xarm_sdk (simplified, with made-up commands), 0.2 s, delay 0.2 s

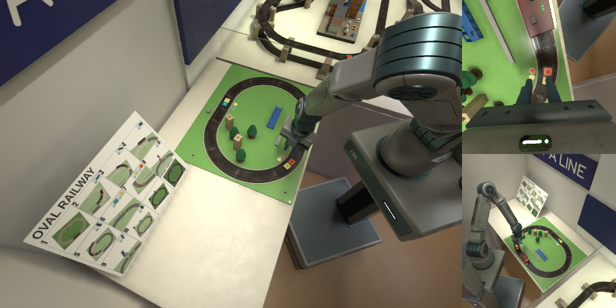R 331 -179 882, 1 1 -100, -60 80 0, 27. Base. Camera 689 192 1617, -16 -48 -86, -96 28 2
arm.set_servo_cartesian([331.2, -178.7, 881.6, -179.8, 0.9, -143.0])
arm.set_gripper_position(205)
base.move(0.0, 0.0, 0.0)

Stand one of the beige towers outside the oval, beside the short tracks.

arm.set_servo_cartesian([389.0, -265.0, 926.6, -179.6, 0.2, -113.0])
